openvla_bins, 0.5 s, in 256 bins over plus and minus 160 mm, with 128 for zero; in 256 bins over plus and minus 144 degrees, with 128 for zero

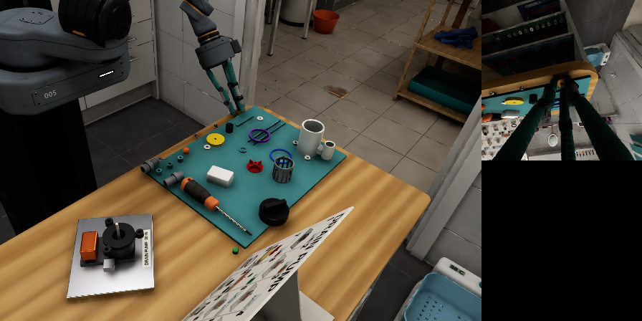R -9 -152 1169, 38 89 25, 25 -36 90, 19. Base. Camera 672, 8 -75 -65

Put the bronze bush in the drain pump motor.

128 115 114 129 129 128 29 128 128 128
